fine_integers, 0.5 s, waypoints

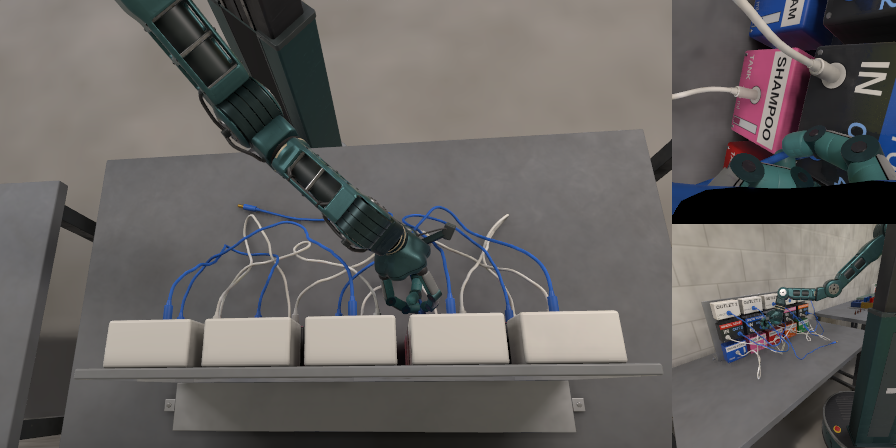R 102 635 920, 24 67 -70, 74 34 58, 15, tips 0 29 106, 7 4 145, -9 5 146. Base. Camera 244 693 1799, -16 -30 -94, -69 72 -11
10179,63502,91968,-13084,-24785,-11605,1476,0,2936,10594,667,385,14525,-864,499,14596,0,0,0

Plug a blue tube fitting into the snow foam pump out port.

12166,65257,92209,-13100,-24754,-11680,2218,0,2935,10671,-1364,-775,12881,1226,-695,12971,-48,0,27
